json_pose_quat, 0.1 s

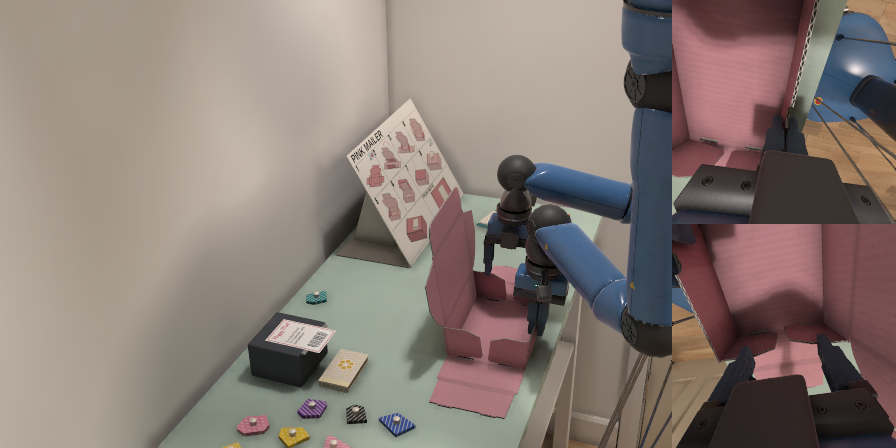R 414 -74 81, 2 0 -100, 97 23 2, 79. L 304 44 49, 4 1 -100, -98 -21 -5, 6. Base. Camera -178 1314 964, 53 -71 -45, -82 -57 -6
{"right": {"position": [0.414, -0.074, 0.081], "rotation": [0.006, 0.619, 0.785, 0.007], "gripper": 0.079}, "left": {"position": [0.304, 0.044, 0.049], "rotation": [0.018, -0.779, 0.627, -0.015], "gripper": 0.006}, "base": [0.000, 0.000, 0.000]}

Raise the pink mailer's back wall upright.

{"right": {"position": [0.412, -0.076, 0.071], "rotation": [0.000, 0.619, 0.785, -0.001], "gripper": 0.080}, "left": {"position": [0.305, 0.044, 0.049], "rotation": [0.016, -0.779, 0.626, -0.014], "gripper": 0.023}}
